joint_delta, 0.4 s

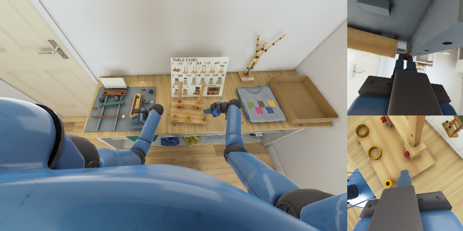R joints 4 24 62 38 -81 -85, 604 -116 796, 14 60 -79, 97 -23 0, 0. L joints -3 6 81 -53 -101 -77, 424 372 806, -19 79 -58, -97 -23 0, 12. Torso joints 685. Base. Camera 94 14 1593, 47 10 -88, 21 -98 0

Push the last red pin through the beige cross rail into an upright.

R500500500500500500501 L500496543493477468488 B500500500
